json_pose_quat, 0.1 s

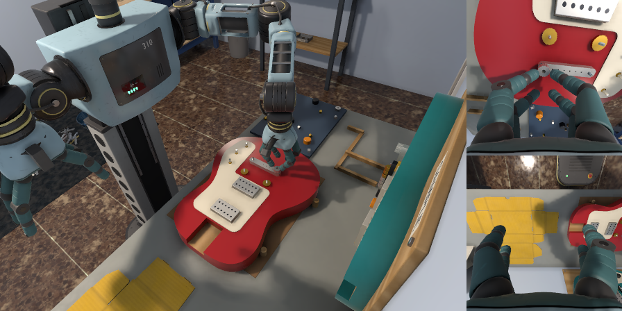R 354 -361 321, 0 0 -100, 0 100 0, 112, tips 19 -66 131, 19 66 131, -19 66 131, -19 -66 131. L 498 97 82, -1 8 -100, -100 -9 0, 15, tips 19 16 131, 19 -15 131, -19 -15 131, -19 15 131. Base. Camera 776 -415 684, -47 53 -71, 80 60 -7
{"right": {"position": [0.354, -0.361, 0.321], "rotation": [0.001, 0.000, -1.000, -0.001], "gripper": 0.112, "thumb": [0.019, -0.066, 0.131], "index": [0.019, 0.066, 0.131], "middle": [-0.019, 0.066, 0.131], "ring": [-0.019, -0.066, 0.131]}, "left": {"position": [0.498, 0.097, 0.082], "rotation": [0.029, -0.739, 0.672, 0.030], "gripper": 0.015, "thumb": [0.019, 0.016, 0.131], "index": [0.019, -0.015, 0.131], "middle": [-0.019, -0.015, 0.131], "ring": [-0.019, 0.015, 0.131]}, "base": [0.000, 0.000, 0.000]}

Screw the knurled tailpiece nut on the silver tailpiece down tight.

{"left": {"position": [0.488, 0.092, 0.082], "rotation": [0.018, -0.916, 0.399, 0.039], "thumb": [0.019, 0.015, 0.131]}}
